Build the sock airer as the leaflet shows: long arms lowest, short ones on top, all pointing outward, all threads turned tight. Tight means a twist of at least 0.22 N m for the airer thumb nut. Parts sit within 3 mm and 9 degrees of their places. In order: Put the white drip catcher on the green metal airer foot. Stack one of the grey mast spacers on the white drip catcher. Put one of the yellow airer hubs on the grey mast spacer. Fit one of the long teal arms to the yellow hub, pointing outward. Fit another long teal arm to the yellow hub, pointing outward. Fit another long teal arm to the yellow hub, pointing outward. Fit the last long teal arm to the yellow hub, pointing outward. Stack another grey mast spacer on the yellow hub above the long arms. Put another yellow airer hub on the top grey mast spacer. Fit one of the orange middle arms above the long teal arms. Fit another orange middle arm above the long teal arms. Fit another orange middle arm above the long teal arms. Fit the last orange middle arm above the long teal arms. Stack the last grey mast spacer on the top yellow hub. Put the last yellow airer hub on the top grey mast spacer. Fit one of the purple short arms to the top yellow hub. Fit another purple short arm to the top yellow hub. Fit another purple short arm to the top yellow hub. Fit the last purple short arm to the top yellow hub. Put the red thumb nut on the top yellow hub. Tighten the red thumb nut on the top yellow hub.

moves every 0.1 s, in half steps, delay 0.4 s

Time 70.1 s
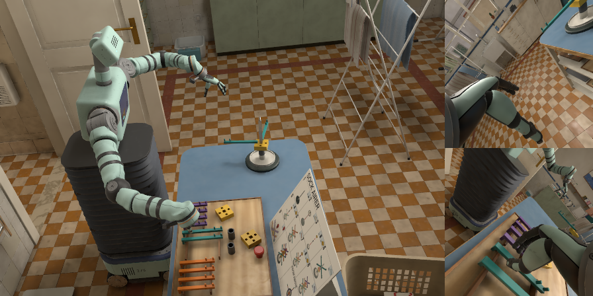C538 R444802519499600500499500600020t513523604i520556605m505555606e384756530 L467777720500600500400500497081t513510603i518411604m503410605e399749777

Rt500502499i500498499m500498499
Rt501509497i499496498m500496497
R499498502t501515494i499493497m500493496
R499496502t501517494m500492496
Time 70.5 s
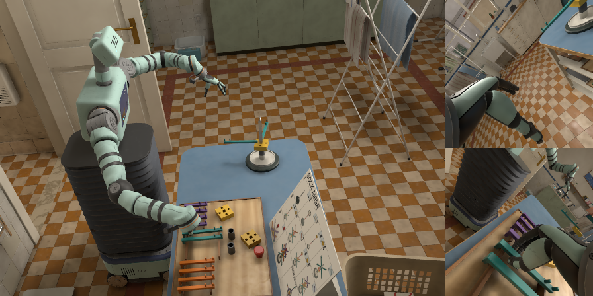C538 R444805519499600500499500600010t513527605i520550606m505550606e385757530 L467777720500600500400500497081t513510603i518411604m503410605e399749777

R497486503i499492497
R497476503
R497464500
R496456502
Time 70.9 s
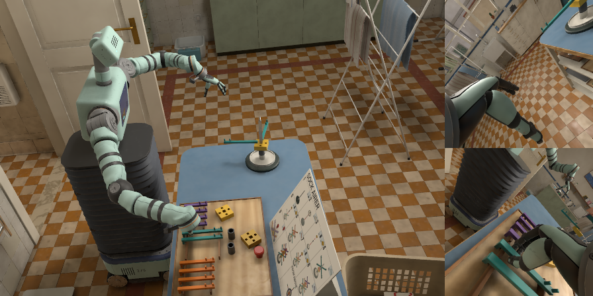C538 R444805519499600500499500600007t513529604i520549605m506549605e385757530 L467777720500600500400500497081t513510603i518411604m503410605e399749777

R492450506
R485446511
R472444524501502498500
R456442537
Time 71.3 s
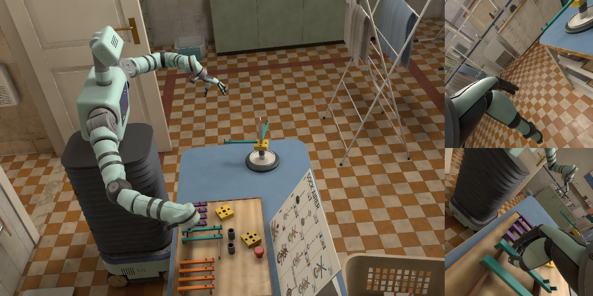C538 R444799519500600500499500600007t513529604i520548605m506549605e384754529 L467777720500600500400500497081t513510603i518411604m503410605e399749777

R451442543e439474483
R454448542502498501500
R467458533t502516494
R479468522
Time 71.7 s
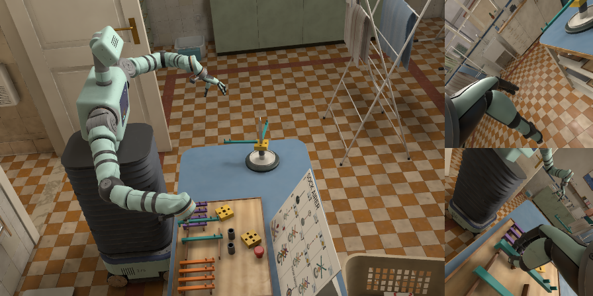C538 R440789522500600500500500600007t513529604i520548605m506549605e373747524 L467777720500600500400500497081t513510603i518411604m503410605e399749777

R490482512
R495492503
hold
hold
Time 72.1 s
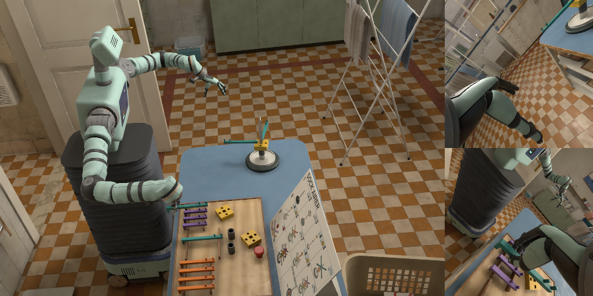C538 R432779530500600499499501600007t513529604i520548605m506549605e365742522 L467777720500600500400500497081t513510603i518411604m503410605e399749777

hold
hold
B500500503
B499498513
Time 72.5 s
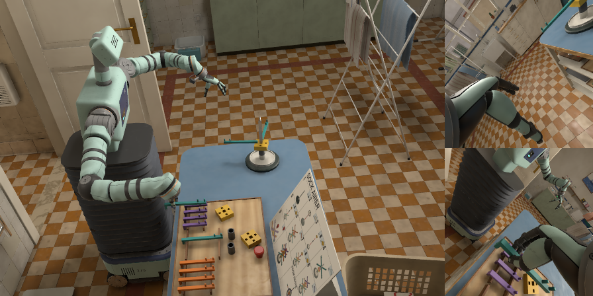C538 R431778530500600500499500600007t513529604i520548605m506549605e364742522 L467777720500600500400500497081t513510603i518411604m503410605e399749777

B498495527
B497493541
Rt503516494m498492496 B497491553
B496489562
B495488569
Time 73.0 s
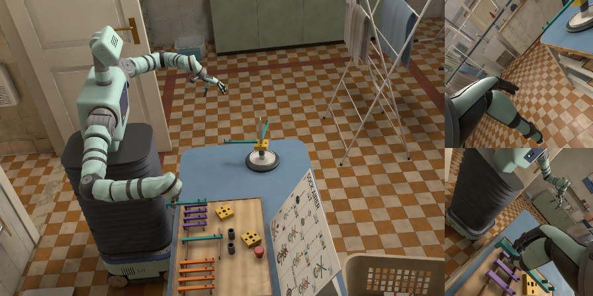C538 R435778533500600500496500600007t513529604i520548605m506549605e370742522 L465777723500600500400500494081t513510603i518411604m503410605e393749779

B496488572
B496488572
B496488569
B496489564
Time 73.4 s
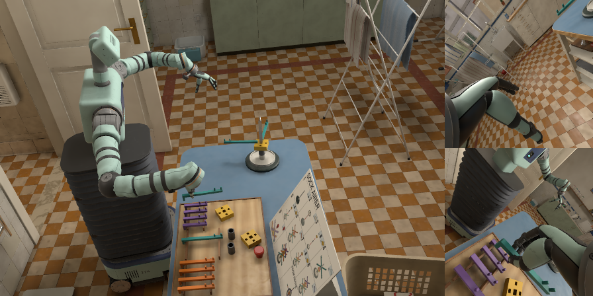C538 R453778545500600500479500598007t513529604i520548605m505548605e392742525 L451777738500600500403500478081t513510603i518411604m503410605e369749781

B496491556
B497493545
R496496502 B498495531
B499497517
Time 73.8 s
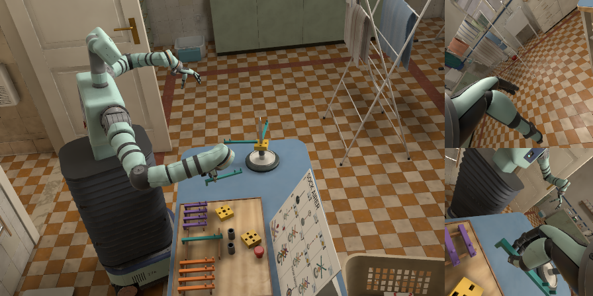C538 R474778568499600500457500590007t514529604i520548605m505548605e417742533 L427777755500600500411500455081t513510603i518411604m503410605e341749779

hold
hold
hold
hold
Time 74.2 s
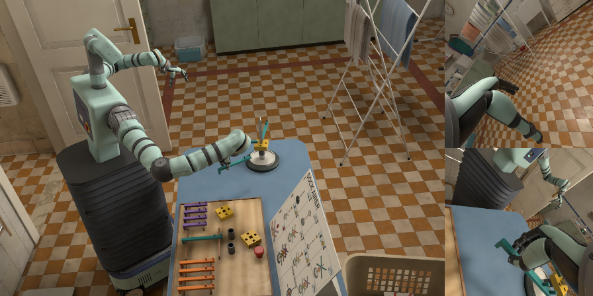C538 R481778579500600500448500586007t514529604i520548605m505548605e429742538 L416777761500600500415500447081t513510603i518411604m503410605e327749776

R523494506501508498500
R554492516501520498500
R582494529501532498500
R600496542503542497500
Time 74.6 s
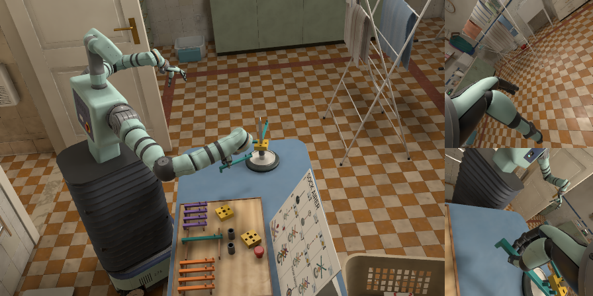C538 R482778580500600500448500585007t514529604i520548605m505548605e429742538 L416777761500600500416500446081t513510603i518411604m503410605e327749776

R605494552502548494500i498492497m500493497
R602490559504552493500
R597488568502554491500
R591488576502552491500
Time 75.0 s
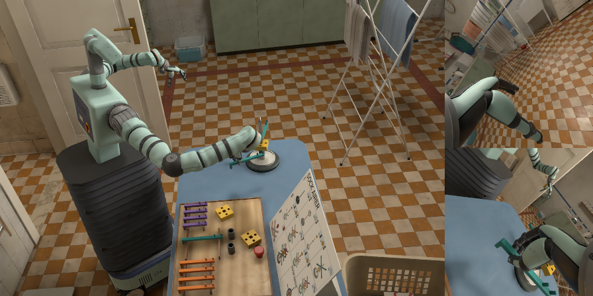C538 R501777587500600502472498596007t514529604i520548605m505548605e439743548 L416777761500600500416500446081t513510603i518411604m503410605e328749776

R583488585502548491500
R572488591501542493500
R549496582499528494500
R526504566499512494500
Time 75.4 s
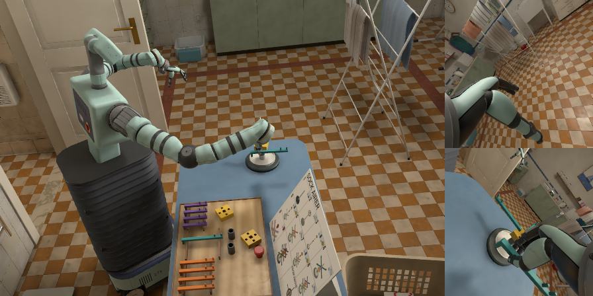C538 R522776603504600502510497599007t514529604i520548605m505548605e450746562 L416777761500600500416500446081t513510603i518411604m503410605e327749776

R508510540501504496500
R495512519t501516494
hold
R496500502
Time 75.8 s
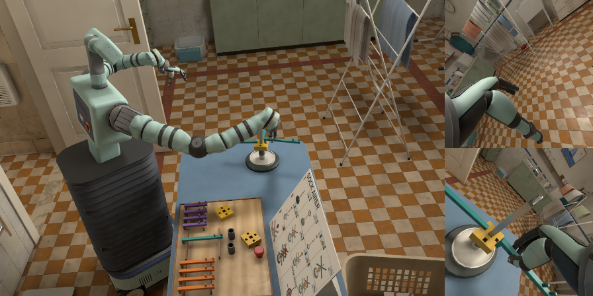C538 R532777617506600501526497597007t514529604i520548605m505548605e457746575 L416777761500600500416500446081t513510603i518411604m503410605e327749776

hold
hold
hold
R497498500500494500500
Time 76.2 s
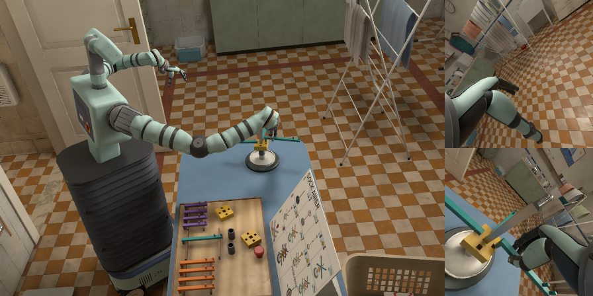C538 R532779620507600502527496596007t513529604i520548605m505548605e456748575 L416777761500600500416500446081t513510603i518411604m503410605e327749776

R496502502500488503500
R497504503500490503500
R497506500
R497506500
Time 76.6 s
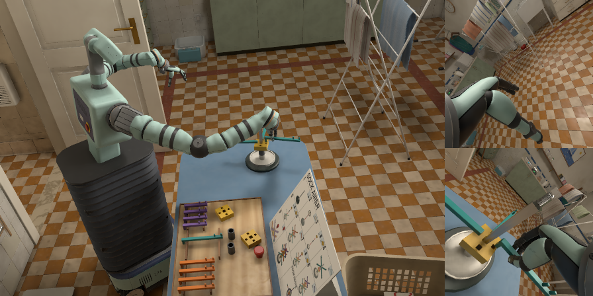C538 R532779620507600502524496597007t513529604i520548605m505548605e457748576 L416777761500600500416500446081t513510603i518411604m503410605e327749776

R497506500
R496504499
hold
hold
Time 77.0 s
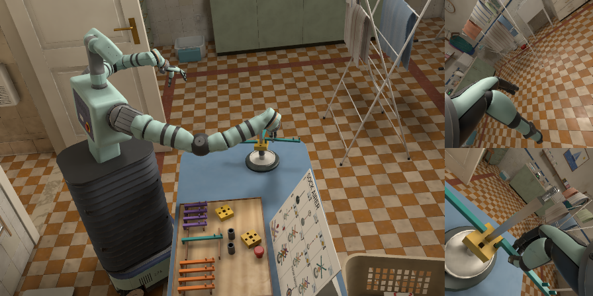C538 R532781621506600502521497598007t513529604i520548605m505548605e457748578 L416777761500600500416500446081t513510603i518411604m503410605e327749776

hold
R497498500
R497502500500500497500
R496506499
R496508499
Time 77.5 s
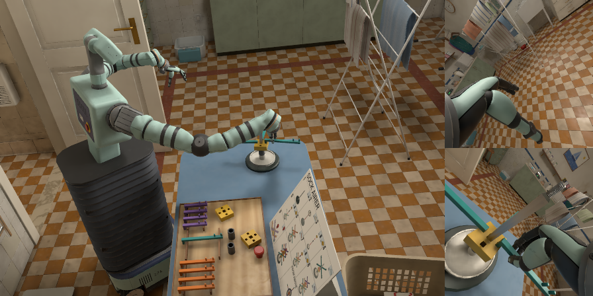C538 R532782620506600502521497598007t513529604i520548605m505548605e457749578 L416777761500600500416500446081t513510603i518411604m503410605e327749776

R497508500
R497506500498502499500
hold
hold
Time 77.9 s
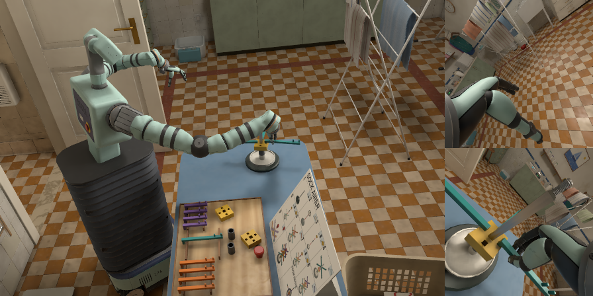C538 R531784620507600502521497598007t513529604i520548605m505548605e457750578 L416777761500600500416500446081t513510603i518411604m503410605e327749776

R496498499t501514495i499493498m500494498
Rt500506498i499497499m500498499
R497498500t500499500i500501500m500501500
hold
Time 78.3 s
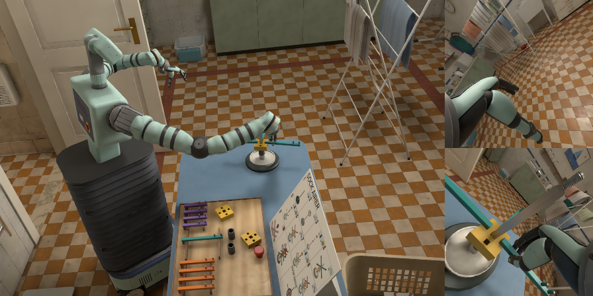C538 R531785620507600501521497598007t513529604i520548605m505548605e456750577 L416777761500600500416500446081t513510603i518411604m503410605e327749776

Rt500498500i500502500m500502500
Rt500498500i500502500m500502500
Rt500496500i500504500m500504500
R498494499
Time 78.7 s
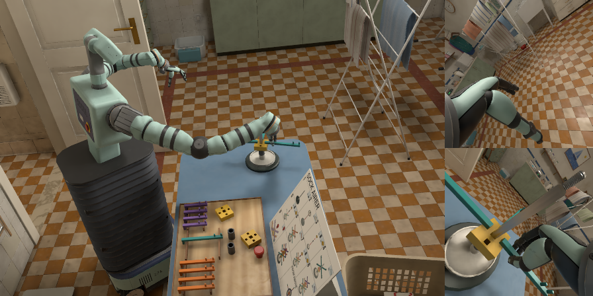C538 R531786620507600501521497598010t513527604i520550605m505550605e456751577 L416777761500600500416500446081t513510603i518411604m503410605e327749776

R498486499t500498500i500503500m500504500
R496478499i500502500
R495468496
R498464490i500501500
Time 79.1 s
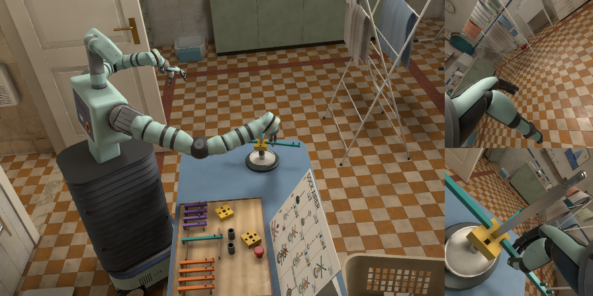C538 R532785620507600501521497598017t513524604i520554605m505554605e456751577 L416777761500600500416500446081t513510603i518411604m503410605e327749776

R496474471
R491488448500498500500
R474500434502492501500
R454508428500484503500
